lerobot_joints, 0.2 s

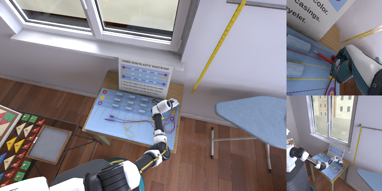R joints 8 43 63 5 -56 47, 371 -680 14, -19 -17 -97, 59 -80 2, 0, tips 18 36 106, 19 54 108, 6 45 62, -10 43 56, -22 42 51. Torso joints 359. Base. Camera -10 -294 1118, 45 -17 -88, -36 -93 -1
{"j1.pos": 7.8, "j2.pos": 43.2, "j3.pos": 62.7, "j4.pos": 5.5, "j5.pos": -55.8, "j6.pos": 46.6, "grip.pos": 0, "thumb_x.pos": 17.6, "thumb_y.pos": 36.0, "thumb_z.pos": 106.1, "index_x.pos": 18.7, "index_y.pos": 54.4, "index_z.pos": 108.0, "middle_x.pos": 6.4, "middle_y.pos": 45.3, "middle_z.pos": 62.3, "ring_x.pos": -10.1, "ring_y.pos": 43.2, "ring_z.pos": 55.9, "little_x.pos": -22.0, "little_y.pos": 42.2, "little_z.pos": 51.0, "t1.pos": 359.3, "forward.pos": 0.0, "left.pos": 0.0, "turn_left.pos": 0.0}

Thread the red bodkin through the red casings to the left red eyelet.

{"j1.pos": 8.1, "j2.pos": 42.9, "j3.pos": 61.9, "j4.pos": 4.7, "j5.pos": -55.3, "j6.pos": 46.8, "grip.pos": 0, "thumb_x.pos": 18.7, "thumb_y.pos": 48.9, "thumb_z.pos": 99.7, "index_x.pos": 21.7, "index_y.pos": 41.6, "index_z.pos": 98.9, "middle_x.pos": 6.5, "middle_y.pos": 45.3, "middle_z.pos": 62.3, "ring_x.pos": -10.2, "ring_y.pos": 43.4, "ring_z.pos": 55.7, "little_x.pos": -21.5, "little_y.pos": 41.8, "little_z.pos": 51.0, "t1.pos": 359.2, "forward.pos": 0.0, "left.pos": 0.0, "turn_left.pos": 0.0}
